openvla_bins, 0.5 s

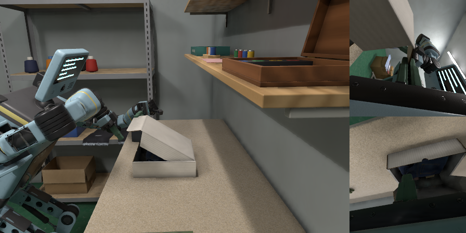R -246 94 1146, 56 79 23, -1 -27 96, 0. L -193 4 1291, -25 29 -92, -17 -95 -26, 3. Base. Camera 561, -1 -96 -27

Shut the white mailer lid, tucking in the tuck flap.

129 124 133 128 126 135 1 128 130 129 128 130 121 10 128 128 128
